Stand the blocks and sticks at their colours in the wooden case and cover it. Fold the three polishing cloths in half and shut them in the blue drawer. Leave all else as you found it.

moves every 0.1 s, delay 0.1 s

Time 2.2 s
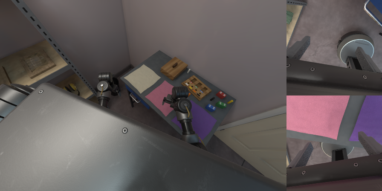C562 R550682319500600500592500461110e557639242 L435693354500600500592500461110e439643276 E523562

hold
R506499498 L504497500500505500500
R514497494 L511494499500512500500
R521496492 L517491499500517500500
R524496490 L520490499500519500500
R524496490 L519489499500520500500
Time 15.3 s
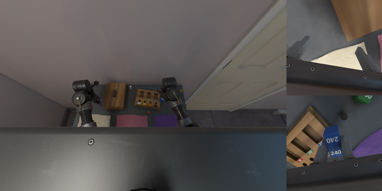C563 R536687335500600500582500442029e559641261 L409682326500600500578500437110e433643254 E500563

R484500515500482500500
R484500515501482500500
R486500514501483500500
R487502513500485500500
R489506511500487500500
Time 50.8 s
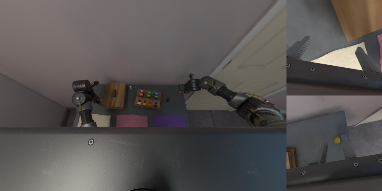C563 R580691359500591542600500499034e620609283 L409682326500600500578500437110e433643254 E500563

R501510500
hold
hold
R499509499
R499517499
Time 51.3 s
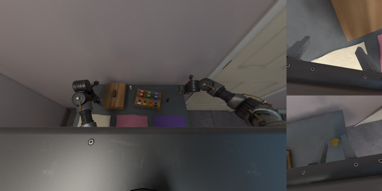C563 R581694359500591542600500499034e620610282 L409682326500600500578500437110e433643254 E500563

R499520499
R499515500501500499500
R499509499
R500504499
hold
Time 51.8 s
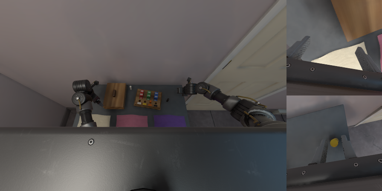C563 R580701359501591542600500499034e617613282 L409682326500600500578500437110e433643254 E500563

R500500500500500500494
hold
hold
R500500500500500500494
hold
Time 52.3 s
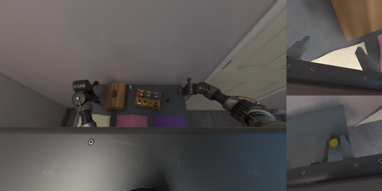C563 R580702359501591543600499499023e616613282 L409682326500600500578500437110e433643254 E500563

R500500500500500500494
hold
R500500500500500500494
hold
R500499500500500500495
R500499500500500500504
hold
R500500500
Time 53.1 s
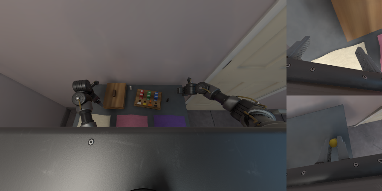C563 R580701359501591542600499499015e616613282 L409682326500600500578500437110e433643254 E500563

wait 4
R500490500
R500479500
R500467500e513486502
R496462498
R483465495500499500500
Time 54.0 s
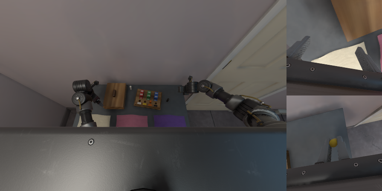C563 R580694359501590543600500499015e619611282 L409682326500600500578500437110e433643254 E500563

R467475489
R454486486500498500500
R449495484
R448500484499498500500e473515510
R448501484e471515510
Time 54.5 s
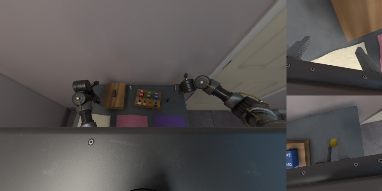C563 R564684354500590543600500501015e616612284 L409682326500600500578500437110e433643254 E500563

R449500484500498500500e469515509
R448500483e466517506
R448500483500498500500e463517505
R448500483e460517505
R449500484499498500500
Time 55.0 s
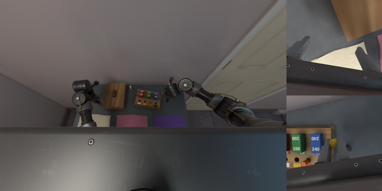C563 R538684345498590543600500504015e599620288 L409682326500600500578500437110e432643254 E500563

R448500484
R449500484500498500500
R450501483
R454502485500499501500
R460504487500499501500e471501505
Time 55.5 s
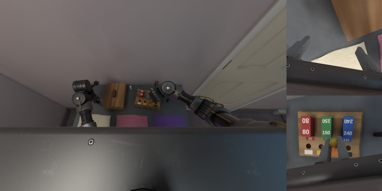C563 R513684337497591542600500507015e578627288 L409682326500600500578500437110e433643254 E500563

R475513492
R489522497
R499524499
R502519500
R501511500
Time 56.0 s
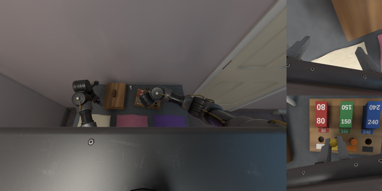C563 R501691334497591542600500508015e572625293 L409682326500600500578500437110e433643254 E500563

hold
hold
hold
R501500500
hold
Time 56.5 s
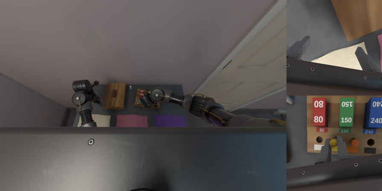C563 R502694334496591542600500508015e572624294 L409682326500600500578500437110e433643254 E500563

hold
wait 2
R501501500
hold
R501502501
R500502501
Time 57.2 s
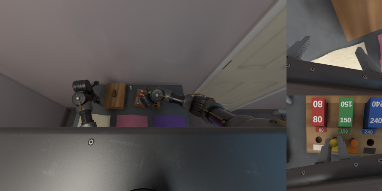C563 R502694334496591542600500508015e573624294 L409682326500600500578500437110e433643254 E500563

R499504500
R499504500
R500505500
R501505500
R501506500
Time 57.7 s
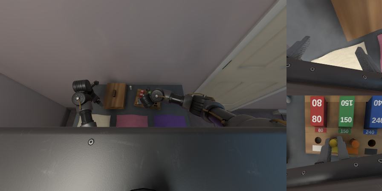C563 R502696334496591542600500508015e572624294 L409682326500600500578500437110e433643254 E500563

R500505500
R499504500
R499503499
R500502499
hold
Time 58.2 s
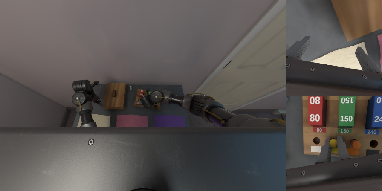C563 R502698334496591542600500508015e572623295 L409682326500600500578500437110e433643254 E500563

hold
hold
R500500500500500500512
hold
hold
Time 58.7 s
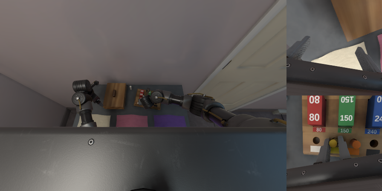C563 R502699334496591542600500508026e572623295 L409682326500600500578500437110e433643254 E500563

hold
hold
hold
R500491500
R501481500e502501498
R508472501
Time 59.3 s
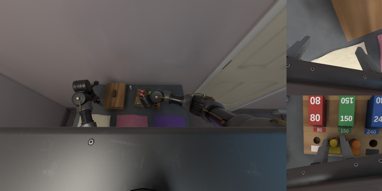C563 R502696334496591542600501508027e572624295 L409682326500600500578500437110e433643254 E500563

R517471502500500500503
R533481503
R546493504500500499504e538497493
R554500505e546490496
R554501506e548486496
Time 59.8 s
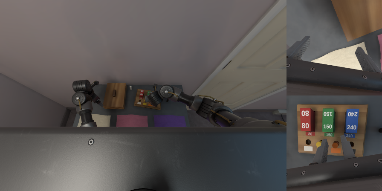C563 R516688335496591542600500508031e582625290 L409682326500600500578500437110e433643254 E500563

R554501505e549485494
R550501504e546484493
R546500504
R542501504500500500503
R534505504
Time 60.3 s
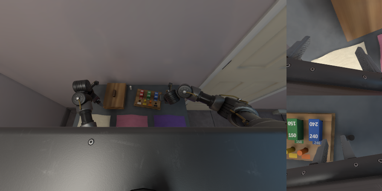C563 R539688337497591542600500508031e605618287 L409682326500600500578500437110e433643254 E500563

R527511502
R515515501
R507515500
R500510500
hold
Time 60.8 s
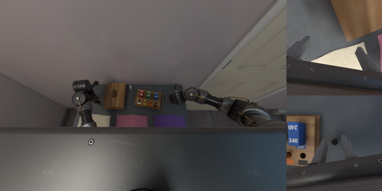C563 R550693339496591542600500508034e613615283 L409682326500600500578500437110e432643254 E500563

hold
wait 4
R499500500
hold
hold
hold
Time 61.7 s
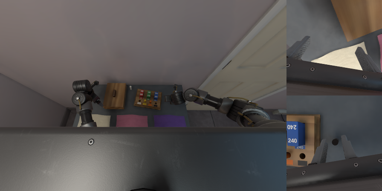C563 R550694339497591542600500508034e613615283 L409682326500600500578500437110e433643254 E500563

R500508500
R500516500e497501501
R500519500
R500516501
R501510500
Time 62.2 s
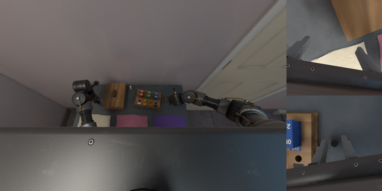C563 R550700339497591542600500508034e612616284 L409682326500600500578500437110e433643254 E500563

hold
R500500499
R500500499500500500494
hold
hold
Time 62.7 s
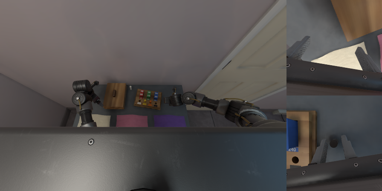C563 R550702339497591542600500508029e611616283 L409682326500600500578500437110e433643254 E500563

R500500500500500500494
hold
R500500500500500500494
hold
R500500500500500500494
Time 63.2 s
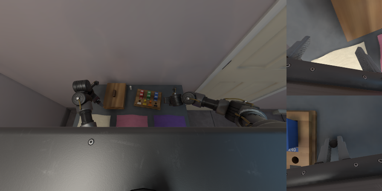C563 R550702339497591542600500508016e611616283 L409682326500600500578500437110e433643254 E500563

hold
R500500500500500500495
R500500500500500500504
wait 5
R500491500
R499481500
R493472498
R485470495
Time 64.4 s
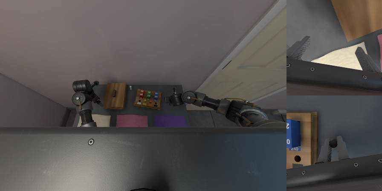C563 R550698339496591542600500508015e612616283 L409682326500600500578500437110e433643254 E500563

R471478491e483507508
R461490488e472513509
R457498487
R460500487
R467502489
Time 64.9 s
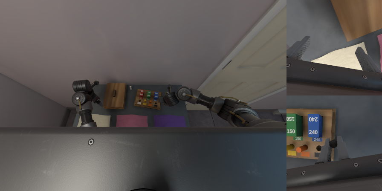C563 R536689334496591542600500508015e603620286 L409682326500600500578500437110e433643254 E500563

R473504491
R484509494
R493512498
R498509500
hold
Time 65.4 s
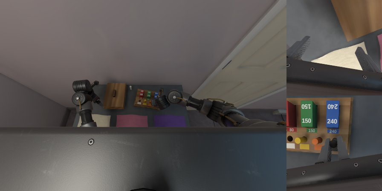C563 R525693331497591542600500508015e594624286 L409682326500600500578500437110e433643254 E500563

R500500499
hold
hold
hold
R500501500
R500502501
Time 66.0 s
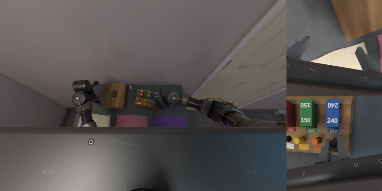C563 R524694330497591542600500508015e594623287 L409682326500600500578500437110e433643254 E500563

R500503501
R499503500
R499503500
R500504500
R500505500
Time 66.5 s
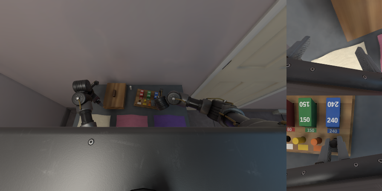C563 R524695331497591542600500508015e594623287 L409682326500600500578500437110e433643254 E500563

R501506500
R500505500
R500505500e500496505
R500504500e500497505
R500503500
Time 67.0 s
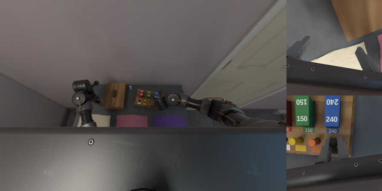C563 R524698331497591542600500508015e594623288 L409682326500600500578500437110e433643254 E500563

R500502499
hold
hold
R500500500
hold
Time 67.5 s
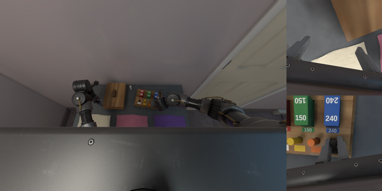C563 R524698331497591542600500508015e594622289 L409682326500600500578500437110e433643254 E500563

R500500500500500500512
R500500500
hold
hold
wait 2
R500491500 L509500506502497499493
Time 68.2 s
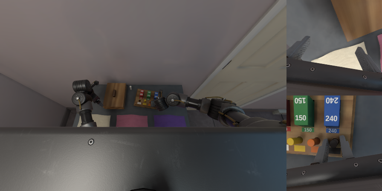C563 R524698331497591542600500508027e594622289 L409682326500600500578500437110e433643254 E500563

R501482500500499500504 L519500514504494498480
R504474498500497500500 L531500522507490497500
R509473495500495500512 L537499528509488497478
R517480492500491500500 L543499532511486496500
R524491488500486500511 L546499535512484495485
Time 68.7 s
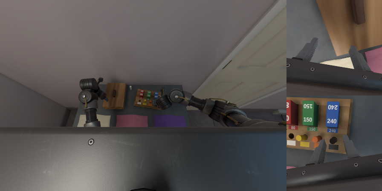C563 R526688329494591542599500513041e596623286 L422682336503599510586503449075e436642255 E500563

R528498486500483500500e544476497 L548499536512484495500
R528500485500483500510e544475495 L548499536512484495485
R528500486500483500500 L548499535512484495500
R527500485500482500510 L547499536512484495488
R527500486500483500500 L547500535511486495500
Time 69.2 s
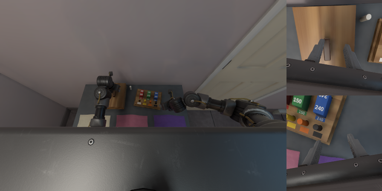C563 R540687322483591539591500541069e615614283 L445682353505595531597503475040e437641259 E500563

R526500486500484500507 L546502533509488496500
R524500487500485500500 L545505530506492497500
R522500488500487500505 L540509525504496499500
R518501490500489501500 L530517517502499499500
R515500492500491501504 L516523509
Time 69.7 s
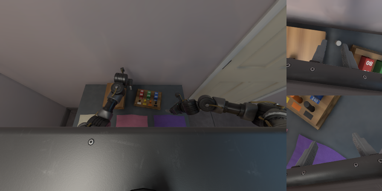C563 R552687316474591533578500563084e629605275 L467685368504591542600501490036e440638270 E500563

R512500493500492500500 L506524503
R510499495500494500500 L501520501
R505500497500496500500 L500512500500500500500
L500505500
hold
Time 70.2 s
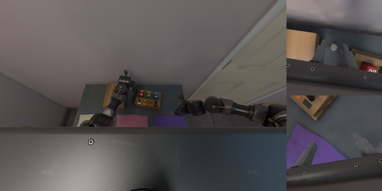C563 R557687313470590530571500571088e635600271 L470694370504591542600500491036e444636273 E500563

hold
hold
L499508499
L499516500
L500519500
L500515500
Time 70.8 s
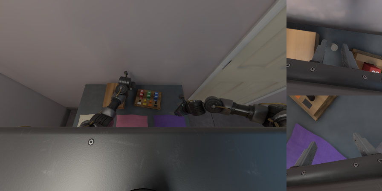C563 R557687313470590530571500571088e635601271 L469697369504591542600500490036e444636273 E500563

L500509499
L500503500
hold
L500500500500500500494
hold
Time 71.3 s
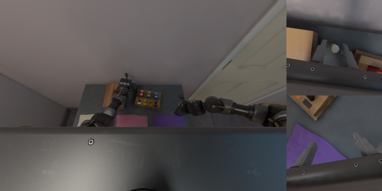C563 R557687313470590530571500571088e635601271 L470701370504591542600500490036e445636274 E500563

hold
L500500500500500500494
hold
L500500500500500500494
hold
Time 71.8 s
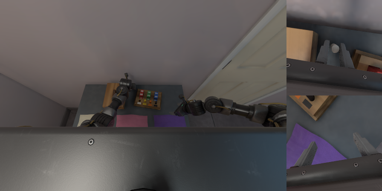C563 R557687313470590530571500571088e635601271 L470701369504591542600500490018e445636274 E500563

L500500500500500500494
hold
L500499500500500500495
hold
L499500500500500500495
L499500500500500500504
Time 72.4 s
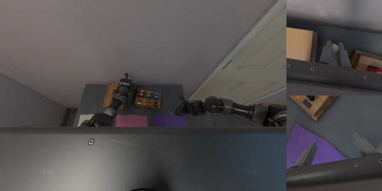C563 R557687313470590530571500571088e635601271 L470701369504591542600500490015e445636274 E500563

hold
hold
L500491500
L500481499
L501469499
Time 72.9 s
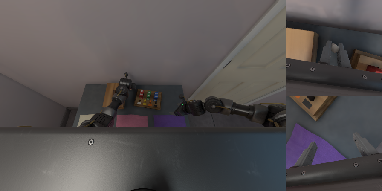C563 R557687313470590530571500571088e635601271 L469699370504591542600500490015e444636274 E500563

L503464495
L511468484500501500500
L518479470500503500500
L525490460500504500500
L527497457500505500500
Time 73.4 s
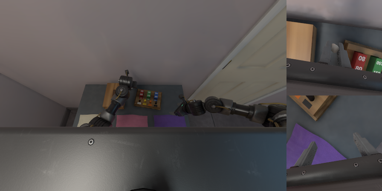C563 R557687313470590530571500571088e635601271 L474685361505591542599500488015e442638269 E500563

L528500456500505500500
L527501458500504499500
L525501461500504499500
L522503466499504500500
L514510477
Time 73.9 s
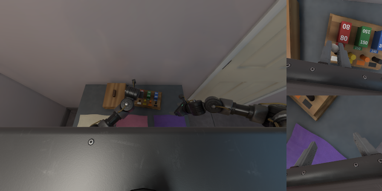C563 R557687313470590530571500571088e635601271 L488685341509590542598500481015e436642259 E500563

L508518488
L503521495
L502518498
L500510500
hold
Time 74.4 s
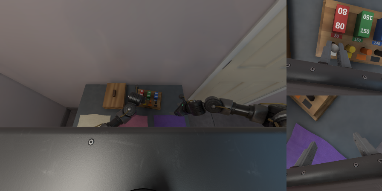C563 R557687313470590530571500571088e635601271 L491693336509591541598500479015e436642255 E500563

hold
hold
L499501501
hold
L499502501
L499503500
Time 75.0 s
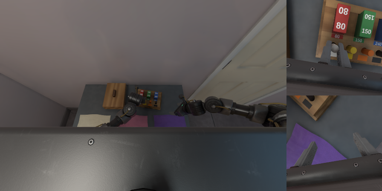C563 R557687313470590530571500571088e635601271 L491694336509591541598500479015e437642255 E500563

L500504500
L500504500
L500506500
L500506500
L500506500
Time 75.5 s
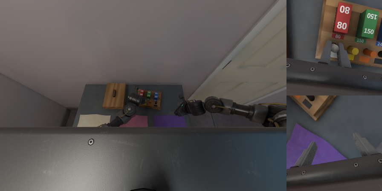C563 R557687313470590530571500571088e635601271 L490696336509591541598500479015e438642254 E500563

L500505499
L500504499
hold
L500501500
hold
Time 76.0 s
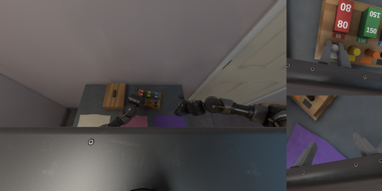C563 R557687313470590530571500571088e635601271 L491698336509591541598500479015e438643254 E500563

hold
hold
L500500500500500500513
hold
hold
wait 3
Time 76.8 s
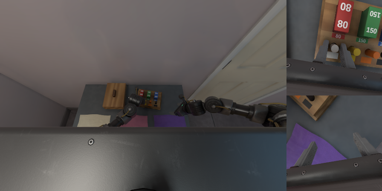C563 R557687313470590530571500571088e635601271 L491698336509591541598500479028e438643254 E500563

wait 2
L500491500
L499481500
L499470500
L496465500
L483469504497499500500
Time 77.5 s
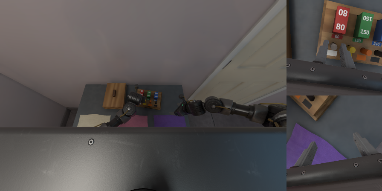C563 R557687313470590530571500571088e635601271 L490692336509591541598500479028e436642255 E500563

L467479508495497500504
L455490510493495501500
L451496510492495501506
L449499511492495501500
L450500511492495501500
